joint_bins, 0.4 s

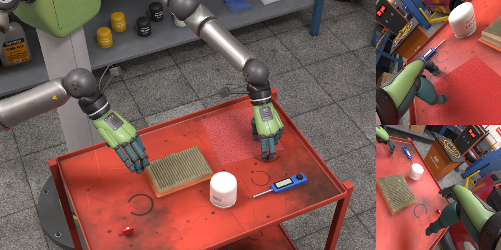R joints 38 52 -27 111 46 -85 33, 559 -315 191, 0 0 -100, 100 0 0, 96, tips 15 -12 123, 21 106 124, 4 106 125, -13 107 122, -28 104 102. L joints 63 -2 -40 25 49 -49 -25, 755 35 18, -1 0 -100, -81 59 0, 64, tips 15 -7 124, 24 -86 125, 6 -86 125, -10 -40 66, -21 -39 59. Camera 1258 -973 1275, -42 55 -72, 81 59 -2

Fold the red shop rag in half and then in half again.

128 128 128 128 128 128 128 255 128 128 128 128 128 128 128 128 128 128 128 128 128 128 128 129 124 130 117 131 134 119 171 128 128 128 128 128 128 128 128 128 128 128 128 128 128 128
